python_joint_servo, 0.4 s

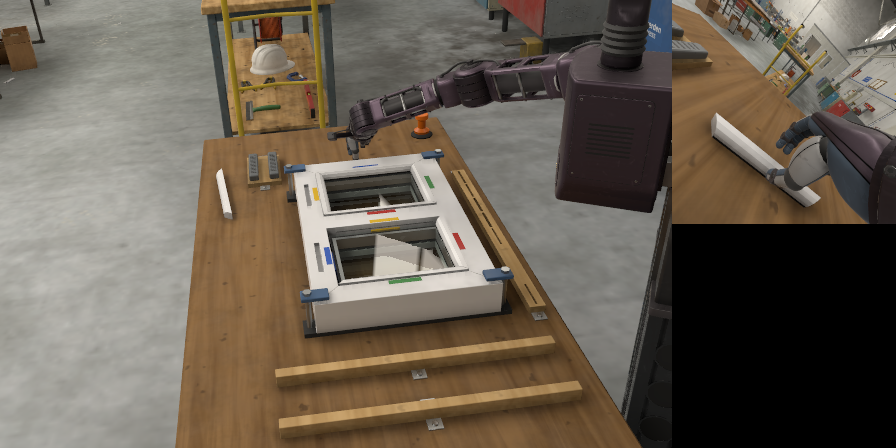R joints 72 29 -94 46 35 -68 97, 659 -342 877, 10 -16 -98, 50 -85 19, 28, tips 13 19 105, 20 59 105, 5 60 105, -9 34 55, -18 33 50. Torso joints 702. Base. Camera 3 1165 1675, 37 -77 -52, -91 -40 -5
arm.servo_j([1.259, 0.501, -1.636, 0.800, 0.619, -1.185, 1.697])
arm.gripper.move(0.028)
arm.move_thumb(0.013, 0.019, 0.105)
arm.move_index(0.020, 0.059, 0.105)
arm.move_middle(0.005, 0.060, 0.105)
arm.move_ring(-0.009, 0.034, 0.055)
arm.move_little(-0.018, 0.033, 0.050)
torso.move(0.702)
base.move(0.000, 0.000, 0.000)

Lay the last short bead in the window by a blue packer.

arm.servo_j([1.213, 0.453, -1.629, 0.693, 0.604, -1.118, 1.696])
arm.move_thumb(0.012, 0.019, 0.105)
